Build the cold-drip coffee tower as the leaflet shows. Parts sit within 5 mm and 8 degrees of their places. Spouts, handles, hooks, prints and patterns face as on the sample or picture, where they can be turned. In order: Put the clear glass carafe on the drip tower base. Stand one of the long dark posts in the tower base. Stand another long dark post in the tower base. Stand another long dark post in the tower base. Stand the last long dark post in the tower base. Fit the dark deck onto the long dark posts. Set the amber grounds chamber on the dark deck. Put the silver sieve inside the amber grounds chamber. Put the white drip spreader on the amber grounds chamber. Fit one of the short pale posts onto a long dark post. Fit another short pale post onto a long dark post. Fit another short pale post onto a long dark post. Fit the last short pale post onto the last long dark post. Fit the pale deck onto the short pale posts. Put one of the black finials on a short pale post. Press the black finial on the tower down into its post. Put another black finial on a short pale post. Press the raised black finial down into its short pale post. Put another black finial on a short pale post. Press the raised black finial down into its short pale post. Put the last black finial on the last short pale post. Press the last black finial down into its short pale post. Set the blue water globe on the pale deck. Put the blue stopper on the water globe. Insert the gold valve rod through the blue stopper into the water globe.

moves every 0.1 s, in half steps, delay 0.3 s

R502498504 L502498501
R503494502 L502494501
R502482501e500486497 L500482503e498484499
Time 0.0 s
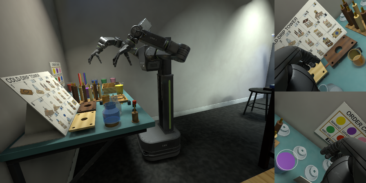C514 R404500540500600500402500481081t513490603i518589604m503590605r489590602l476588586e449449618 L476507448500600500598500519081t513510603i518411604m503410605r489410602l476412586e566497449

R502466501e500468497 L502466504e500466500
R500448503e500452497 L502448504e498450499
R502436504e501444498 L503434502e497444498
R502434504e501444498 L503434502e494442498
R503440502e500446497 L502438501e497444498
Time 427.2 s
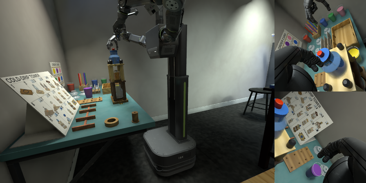C514 R449474535500600500424500435064t513501605i520578606m505578605r492533556l482533550e478436625 L476465467501600500566500424060t512497604i520424605m506424605r492467555l482467550e546439403

hold
hold
hold
hold
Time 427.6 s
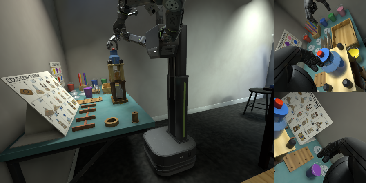C514 R449474535500600500424500435064t513501605i520578606m505578605r492533556l482533550e478436625 L476465467501600500566500424060t512497604i520424605m506424605r492467555l482467550e546439403

done
